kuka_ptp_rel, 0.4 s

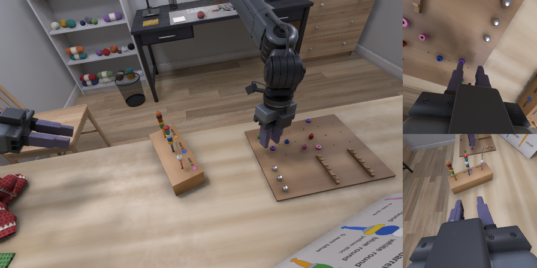R joints 2 68 -65 99 -20 28 10, 211 -225 191, 7 85 -52, 100 -7 0, 30. L joints -18 6 6 88 -25 -65 27, 297 283 57, 6 -4 -100, 14 -99 5, 29. Torso joints 786. Base. Camera 648 17 512, -70 14 -70, 29 95 -10

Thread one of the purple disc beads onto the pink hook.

L: PTP_REL {A1 1.59, A2 -0.11, A3 0.88, A4 -1.91, A5 1.71, A6 -3.11, A7 1.54}
